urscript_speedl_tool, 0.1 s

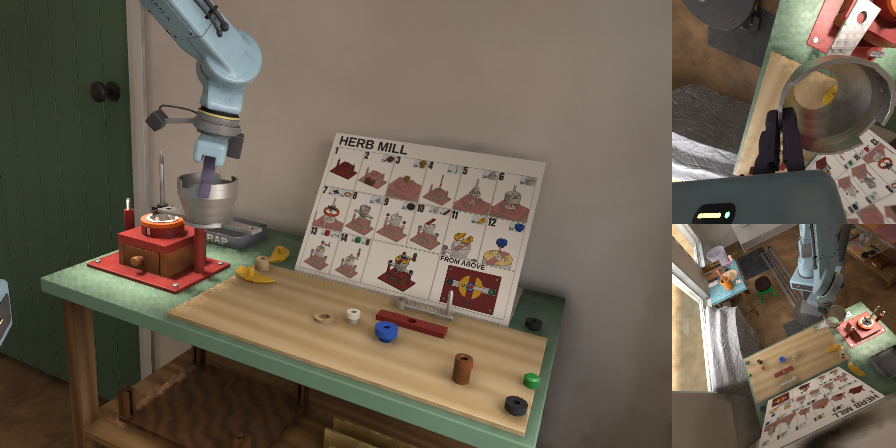R -189 219 830, -17 98 -3, -14 0 99, 5. Base. Camera 429, 2 30 95, 100 -7 0

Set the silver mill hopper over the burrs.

speedl(in_tool([0.132, 0.132, -0.122, 0.00, 0.00, 0.00]), a=5)
rq_move(255)
set_base([0.000, 0.000, 0.00])
